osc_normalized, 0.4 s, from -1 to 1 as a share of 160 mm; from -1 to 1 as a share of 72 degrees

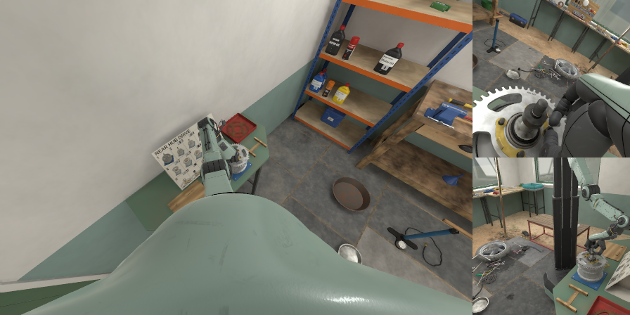R 620 -5 145, 6 -14 -99, -78 -62 4, 1, tips 22 41 128, 24 69 131, 8 53 77, -13 50 69. Base. Head -3 58. Camera 100 -4 992, 53 -3 -85, -5 -100 0

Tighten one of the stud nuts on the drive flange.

[-0.004, -0.004, 0.010, 0.004, 0.003, 0.334, 0.92, -0.001, -0.012, 0.000, -0.007, 0.023, 0.000, 0.000, -0.004, 0.049, 0.000, -0.007, 0.042, 0.000, 0.000, 0.000, 0.000, 0.000]
